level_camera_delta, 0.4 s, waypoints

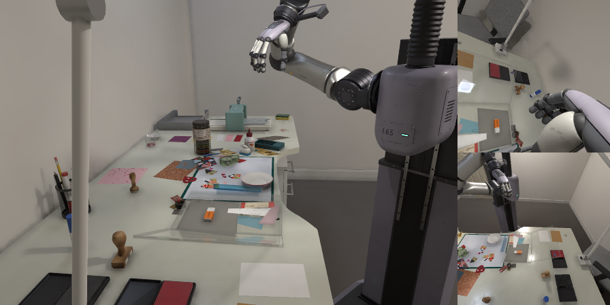R 109 76 851, 0 100 0, -84 0 -55, 57, tips 13 5 105, 18 73 106, 3 76 105, -10 76 102. Camera 487, -1 34 94, 100 4 0

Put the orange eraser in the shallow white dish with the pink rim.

R444585484500528500477t500507500i500493500m500493500r500490500
